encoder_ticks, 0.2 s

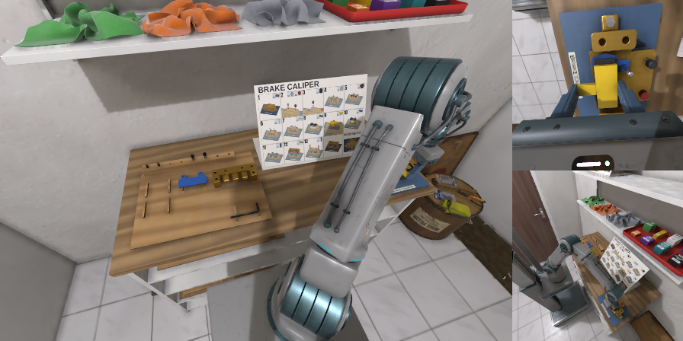R joints 44 34 -24 90 15 59 -162, 335 -479 76, 0 0 -100, 100 1 0, 59. Torso joints 461. Base. Head -15 49. Camera -1 129 610, 64 -17 -75, -26 -96 0
2548,2438,1780,3068,2223,2725,203,59,461,0,0,2048,1875,2601

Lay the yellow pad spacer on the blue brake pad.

2547,2440,1779,3064,2220,2729,206,69,461,0,0,2048,1876,2601
